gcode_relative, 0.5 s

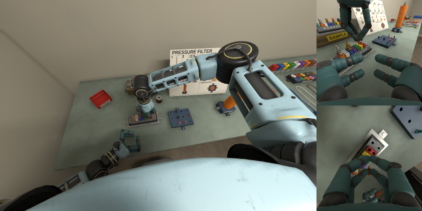R 402 -2 97, 0 0 -100, -77 -64 0, 0, tips 19 -6 130, 19 8 130, -19 9 131, -19 -9 132. L 299 63 75, 61 -76 -22, -78 -63 0, 20, tips 19 18 109, 19 -18 109, -19 -18 109, -19 18 109. Base. Head -11 58. Camera 120 -12 624, 52 -10 -85, -19 -98 0

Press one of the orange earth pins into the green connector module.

T1 G91 G1 X-4.2 Y0.2 Z-0.5
T2 G91 G1 X0.0 Y0.0 Z0.0 A0.0 B0.0 C0.0 S19.7
